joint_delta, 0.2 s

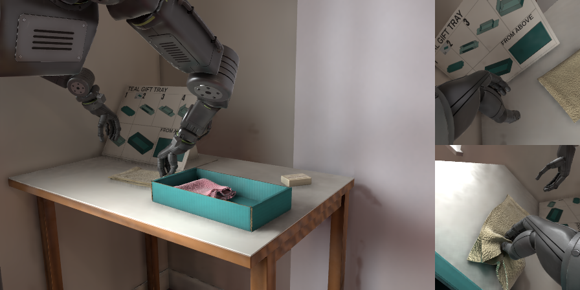R joints 59 7 -94 51 104 -40 -60, 515 61 758, 0 0 -100, 4 100 0, 1, tips 14 39 101, 17 53 105, 4 52 105, -11 47 102, -23 48 92. L joints 79 62 -111 99 45 -41 65, 526 318 853, -9 0 -100, -100 -4 9, 43, tips 12 -12 105, 18 -67 105, 3 -68 105, -11 -68 102, -24 -69 92. Torso joints 768. Base. Camera -332 -656 1082, 82 53 -20, 54 -84 -1

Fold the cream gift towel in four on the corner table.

R529514475544502507542499t506532476i500475488m500487494r500499500l500500500 L499500500500498501501501t500500500i500500500m500500500r500500500l500500500 T501 B500500500
